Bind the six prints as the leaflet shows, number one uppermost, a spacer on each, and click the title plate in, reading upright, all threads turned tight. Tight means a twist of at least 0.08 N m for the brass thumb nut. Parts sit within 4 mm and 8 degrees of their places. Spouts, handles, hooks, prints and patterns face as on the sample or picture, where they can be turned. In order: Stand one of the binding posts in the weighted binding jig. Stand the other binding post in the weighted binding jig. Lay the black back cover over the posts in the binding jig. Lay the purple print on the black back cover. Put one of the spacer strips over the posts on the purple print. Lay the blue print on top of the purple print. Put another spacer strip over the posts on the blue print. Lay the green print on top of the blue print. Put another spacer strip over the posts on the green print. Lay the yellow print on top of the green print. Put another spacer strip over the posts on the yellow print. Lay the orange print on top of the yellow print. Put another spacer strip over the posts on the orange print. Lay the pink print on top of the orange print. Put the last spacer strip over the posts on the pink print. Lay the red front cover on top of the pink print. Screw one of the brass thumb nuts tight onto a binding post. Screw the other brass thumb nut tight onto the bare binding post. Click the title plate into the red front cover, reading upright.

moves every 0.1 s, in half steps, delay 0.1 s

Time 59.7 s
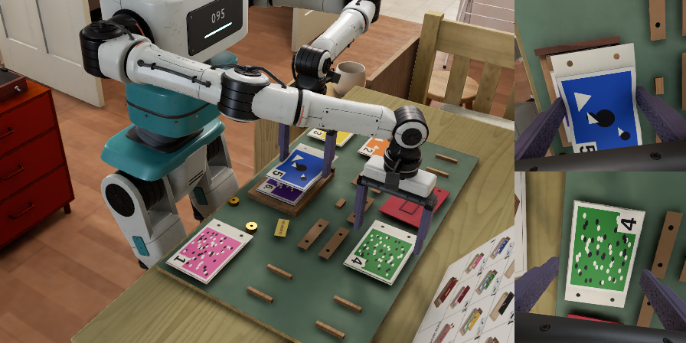C536 R569700465500600500416500555119e496622474 L530694520500600500583500445102e566619586

L479504514
L474506517
L481508512
L490512508
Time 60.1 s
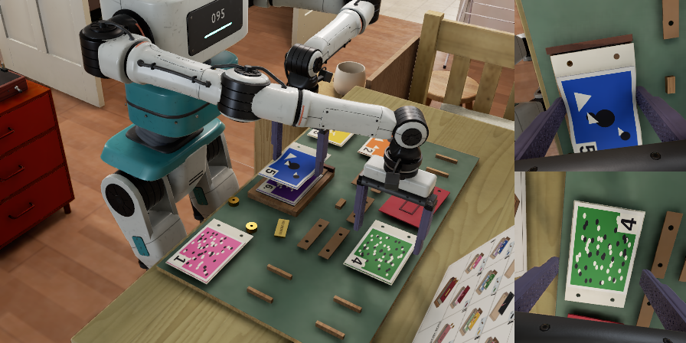C536 R569700465500600500416500555119e496622474 L526696523500600500583500445102e566620586

L497512503
L500510500
L500508500
L500510500
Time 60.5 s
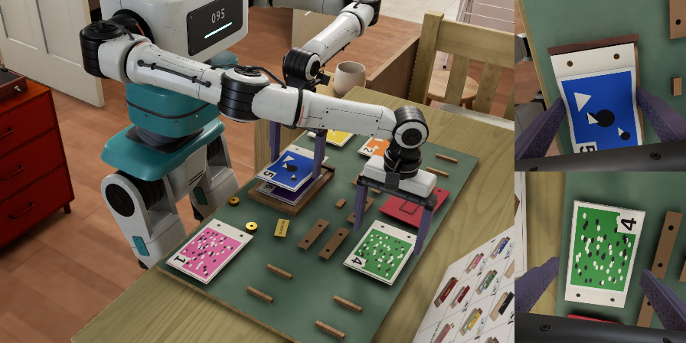C536 R569700465500600500416500555119e496622474 L525698523500600500583500445102e566621586

L500516500
L500522500
L500522500
L500520500
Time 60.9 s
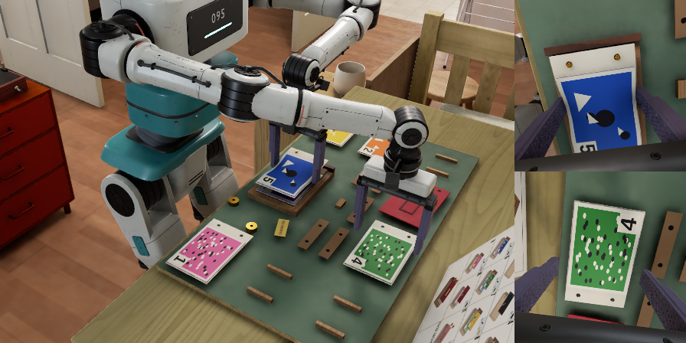C536 R569700465500600500416500555119e496622474 L525702523500600500583500445102e565623586

hold
hold
L500502500
hold
L500502500500500500515
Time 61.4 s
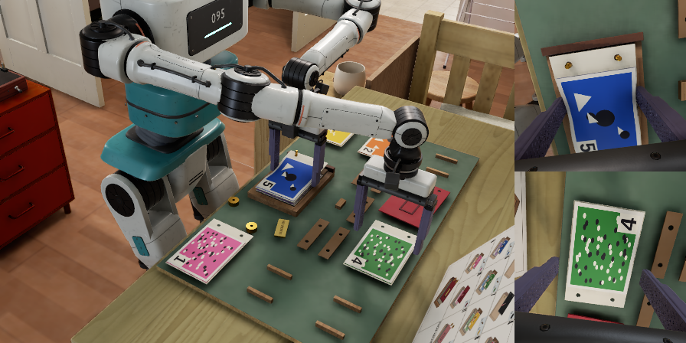C536 R569700465500600500416500555119e496622474 L525703523500600500583499445102e565624586

hold
hold
hold
hold
hold
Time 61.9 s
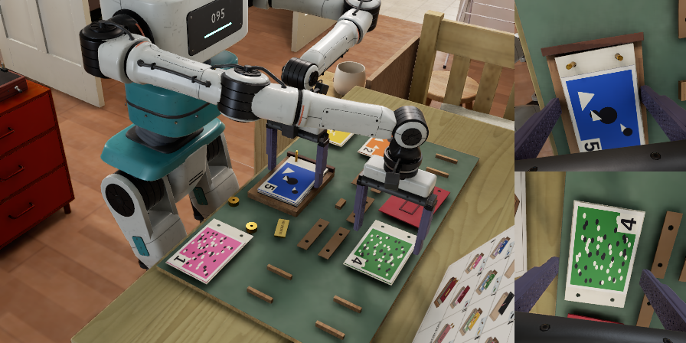C536 R569700465500600500416500555119e496622474 L525704523501600500583499445117e565624586

L500496500
L500484500
L503470500500500500460
L517456502500500500460
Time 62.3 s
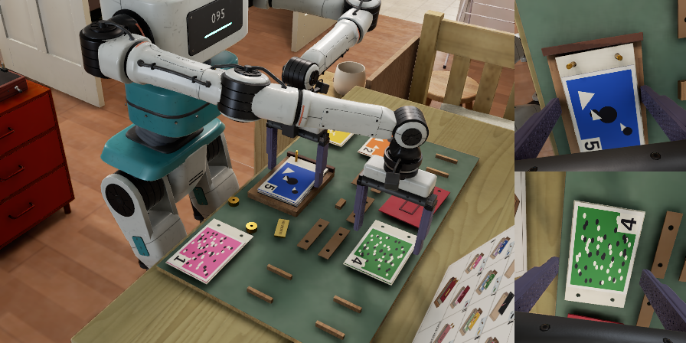C536 R569700465500600500416500555119e496622474 L526701523500600500583500445117e566622586

L536448505500500500460
L564460512500500500460
L590476517500500500460
L603490517501500501460
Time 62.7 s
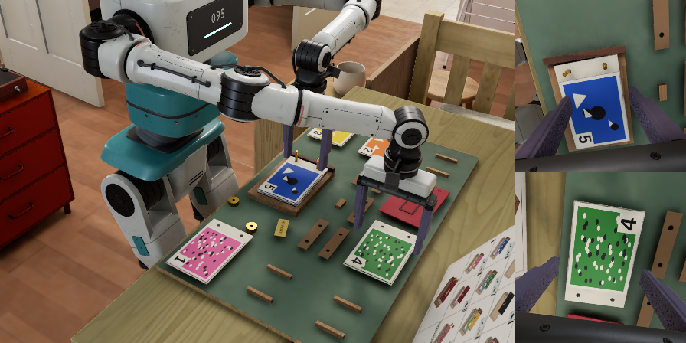C536 R569700465500600500416500555119e496622474 L536692525500600499583499445066e568618595

L606498517501500501476
L603504517
L597512518
L579528514
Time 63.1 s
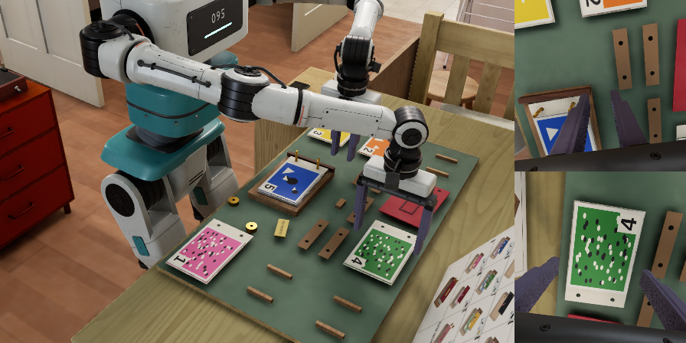C536 R570700465500600500416500555119e495622474 L559692529499600500583501445031e570618604

L556542510500500497500
L529540504
L508528500
L500514500
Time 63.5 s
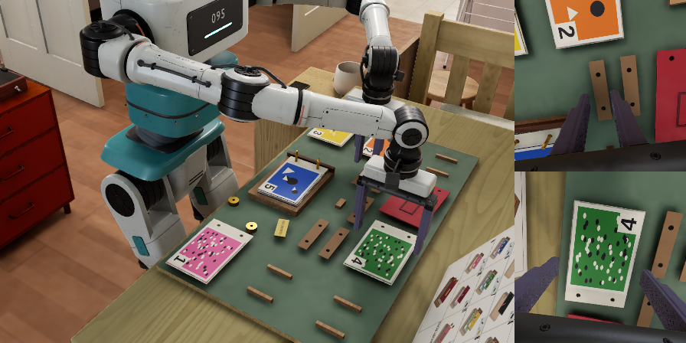C536 R570700465500600500416500555119e495622474 L569700531500600500583500445031e570622605

hold
hold
L500508500
L500518500
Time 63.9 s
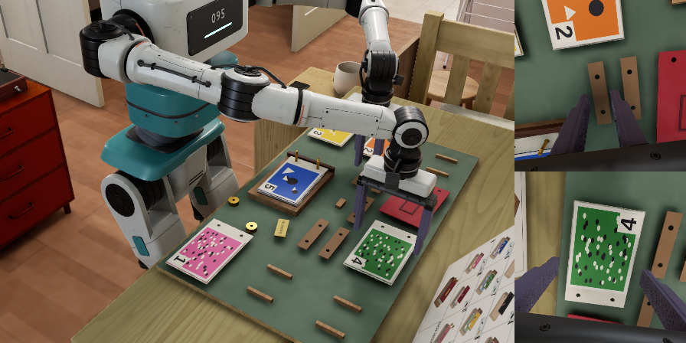C536 R569700465500600500416500555119e496622474 L569701531500600500583500444031e570622605

L499524501e499506499
L500524500e499506499
L500520500e500502497
L500512500500500500485e500504500
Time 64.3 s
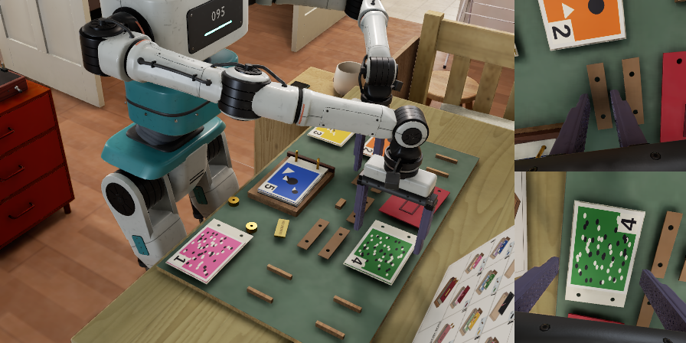C536 R569700465500600500416500555119e496622475 L569706531500600500583500445031e569624604

L499502499
hold
L500500500
hold
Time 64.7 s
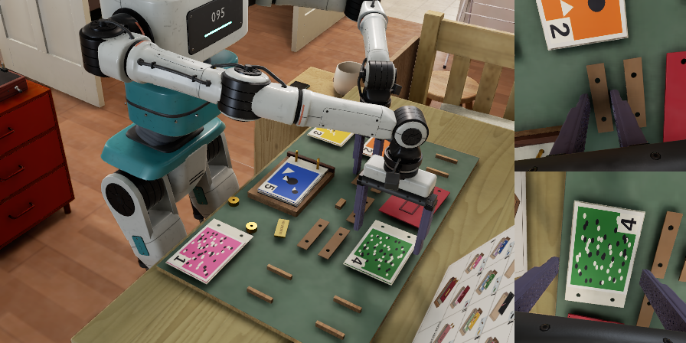C536 R569700465500600500416500555119e496622474 L569707531500600500583500445027e569624604

hold
L500498500
L500484500
L500468500500500500490
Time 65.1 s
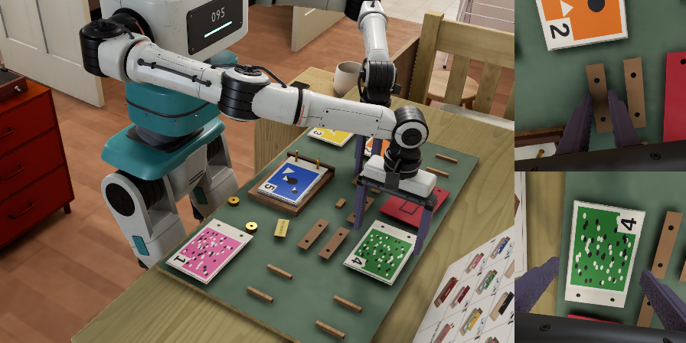C536 R570700465500600500416500555119e496622474 L569706531500600500583500445023e569624605

L494446500500506500500
L486432501500518500500
L469446504500538500500
L454472507501558501500
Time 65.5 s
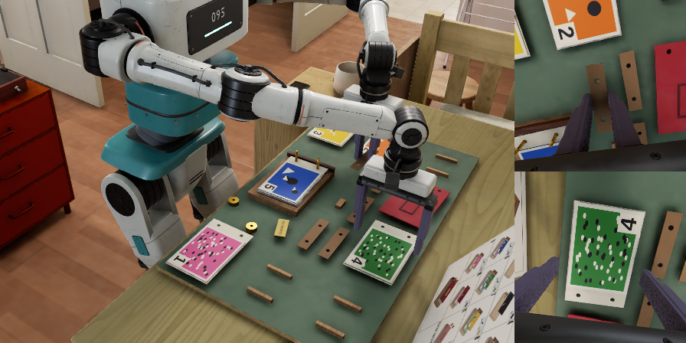C536 R569700465500600500416500555119e496622474 L566693531501600499574499432023e570618606

L442490507501572501500
L437498508501578501500
L435500509500580500500
L435502509500582500500
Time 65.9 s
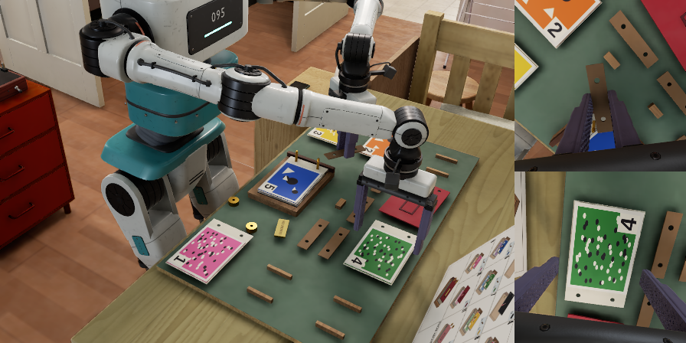C536 R569700465500600500416500555119e496622474 L554692533501600500532500405023e570618606

L435502509501582501500e501492487
L437500508501580501500
L444500506500572500500
L451502507500562500500
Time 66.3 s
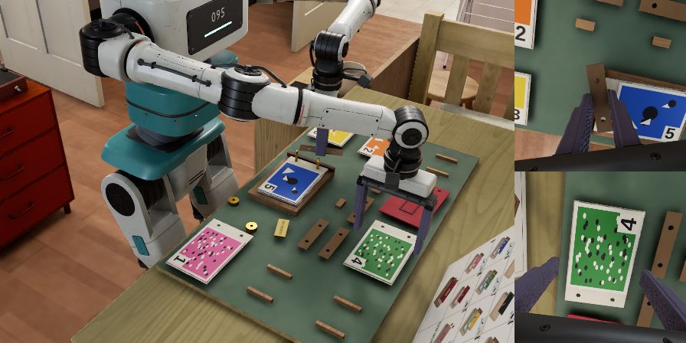C536 R569700465500600500416500555119e496622475 L539692535501600500465500406023e570617603

L466504505501544501500
L482506502501524501500
L490506502501510501500
hold
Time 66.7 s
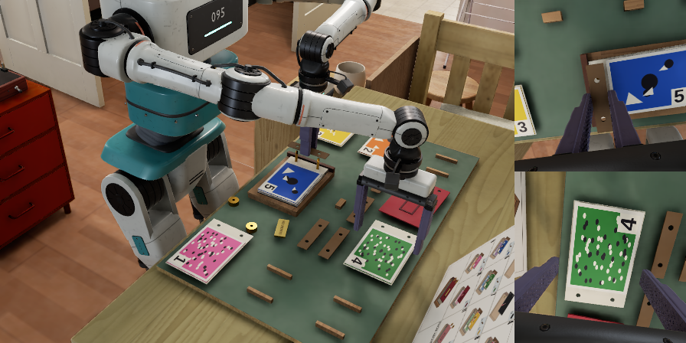C536 R569700465500600500416500555119e496622475 L533693536500600500445500417023e569617601

L500500500
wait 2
L501504499
R500502500 L501506499
R500510500 L500508500
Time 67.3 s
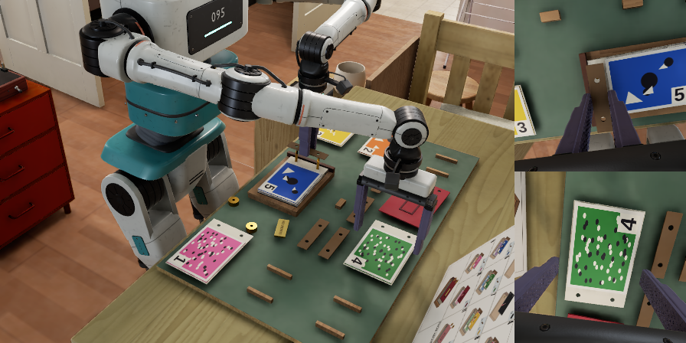C536 R569700465500600500416500555119e496622474 L534694535500600500445500416023e569618601

R499520501 L500510500
R499528501 L500510500
R501528501 L501512499
R501520501 L500518500
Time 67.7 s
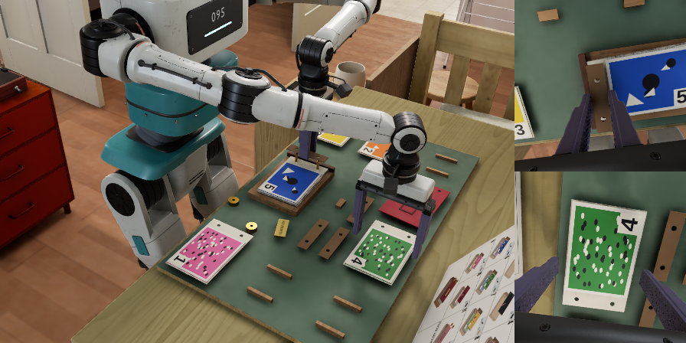C536 R569705465500600500416500555119e496625476 L534696535500600500445500416023e569619601

R500512500500502500483 L500524500
R499506499 L500526500
R500502500500500500500 L500524500
R501500499 L500514500
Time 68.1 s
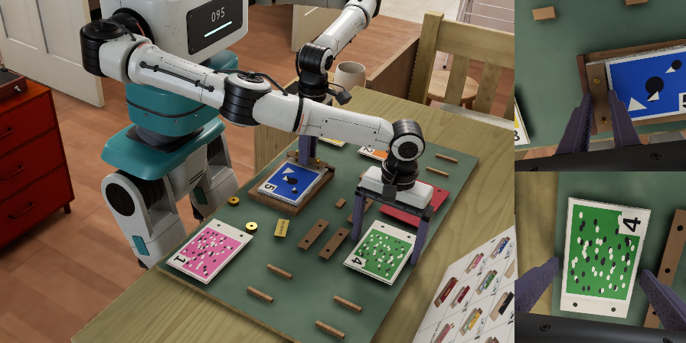C536 R569707465500600500417500555109e496626477 L534701535500600501445501416023e569622600

hold
R500500500500500500497 L500500500
hold
hold
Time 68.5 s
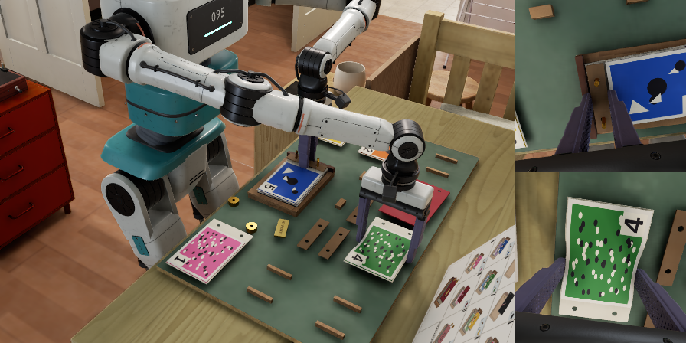C536 R569707465500600500417500555101e496626477 L534702535500600500445500416023e569622600

hold
hold
L500500500500500500510
R500498500 L500498500500500500508
R500486500 L500488500
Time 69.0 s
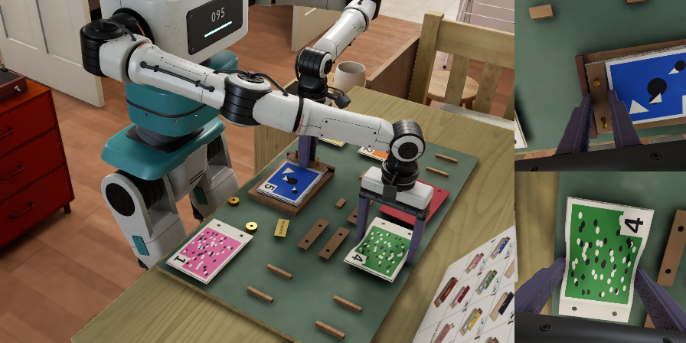C536 R569707465500600500417500555101e496626477 L534702535500600500445500416023e569622600

R499470501 L500474500499500501540
R492448512 L503462506499496501540
R479438527 L507456517500488500540
R463448547 L518464537501468499540
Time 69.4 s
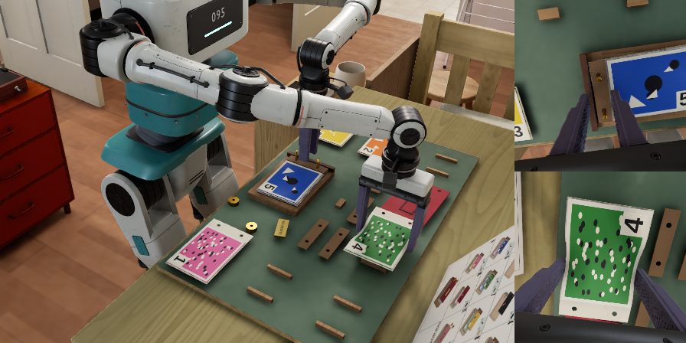C536 R568697468500600500417500555101e493619469 L534694537500600500449500414032e570618603

R448466564 L529478558500450500540
R439482577 L538488574500436500540
R435494584 L543496584501428501540
R434500586 L544500585501426501526
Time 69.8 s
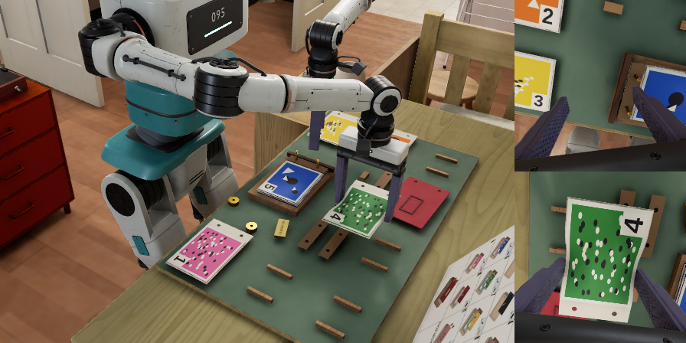C536 R557692482501600499417501555101e486613461 L541691550500600499485500401104e570617616

R434502586 L544500588500426500500
R434502586 L544500588501426499500
R434502586 L544502588503424500500e461494597
R434500586 L544506585501426501500
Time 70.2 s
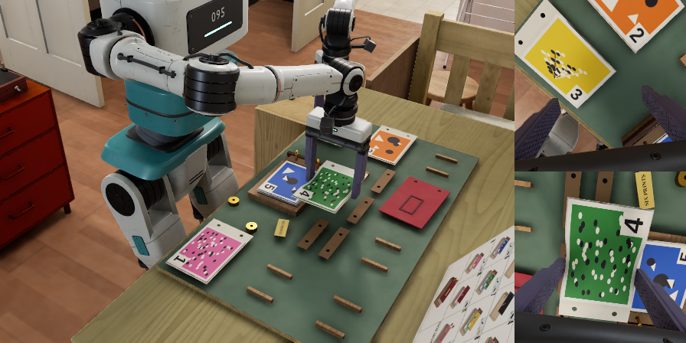C536 R541692503501600500417501555101e483609457 L552691572500600500548500412119e562617646

R434500586e511484515 L543510584500428500500
R440502578 L535524569501442499500
R451504563 L524538548503460500500
R467506543 L513538525503478500500
